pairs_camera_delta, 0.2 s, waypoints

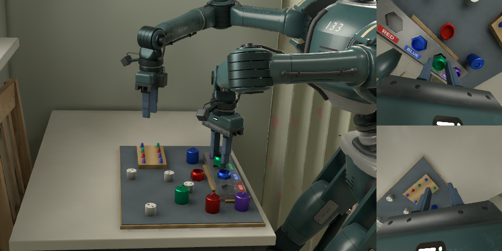R -109 -42 1610, -4 94 34, 32 -31 90, 40. L 83 79 1470, -5 94 34, -59 -30 75, 31. Base. Camera 622, 5 -94 -33

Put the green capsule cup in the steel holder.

R: position x=+0 y=+0 z=+0 | L: position x=+0 y=+0 z=+0 rotation rx=+0.0 ry=+0.2 rz=+0.2 grip=-10 | base forward=-1 left=+0 turn_left=+0.0
